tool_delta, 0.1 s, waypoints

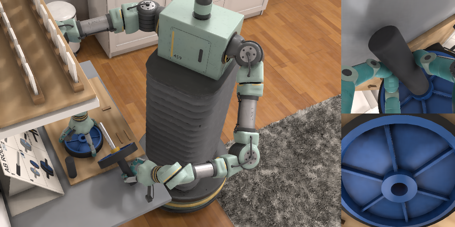R -253 1255 891, 0 100 -1, -60 0 80, 142, tips 0 -86 145, 78 45 143, -77 44 143. L -53 1239 739, -66 63 41, -64 -19 -74, 21, tips 0 28 147, 6 -12 141, -4 -13 140. Base. Camera 2026, 6 76 64, 100 -8 0

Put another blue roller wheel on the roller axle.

R500501497500500500497t500532506i448471507m550471507 L500501500500500500485t501468484i481520482m517520483 B500500500
